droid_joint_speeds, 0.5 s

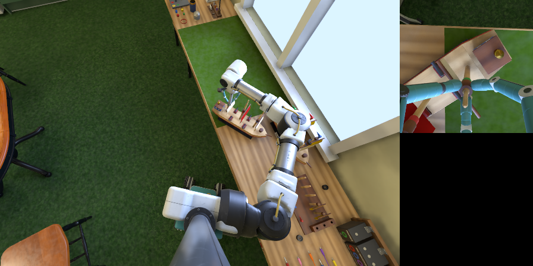R joints 82 19 -92 79 83 -86 58, 653 -49 203, -1 -3 -100, 100 5 -1, 15, tips 0 -14 199, 11 7 200, -12 7 199. Torso joints 478. Base. Camera 34 6 1197, 35 8 -93, 21 -98 0

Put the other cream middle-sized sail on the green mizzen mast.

[0.00, 0.00, 0.00, 0.00, 0.00, 0.00, 0.00, 0.91, 0.000, -0.009, 0.002, 0.011, 0.007, 0.003, -0.010, 0.008, 0.003, 0.000, 0.000, 0.000, 0.000]
